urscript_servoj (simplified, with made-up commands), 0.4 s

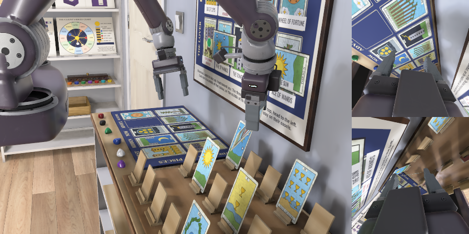R joints 13 28 27 76 25 42 12, 551 -234 212, 21 25 -95, -65 -69 -33, 70. L joints 11 38 19 89 30 34 17, 509 211 139, 11 -26 -96, 78 -57 24, 79. Torso joints 753. Base. Camera 109 -901 481, 33 88 -34, 94 -34 2
right: servoj([0.2228, 0.4930, 0.4760, 1.3246, 0.4441, 0.7339, 0.2110])
right: rq_move(66)
left: servoj([0.1895, 0.6662, 0.3236, 1.5583, 0.5187, 0.5956, 0.2986])
left: rq_move(41)
set_torso([0.753])
set_base([0.000, 0.000, 0.0000])

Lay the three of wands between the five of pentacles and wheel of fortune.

right: servoj([0.0310, 0.4668, 0.4817, 1.4319, 0.6259, 0.7582, 0.7175])
right: rq_move(69)
left: servoj([0.1093, 0.5200, 0.3493, 1.7310, 0.7889, 0.6418, 0.6106])
set_base([0.000, 0.000, 0.0004])
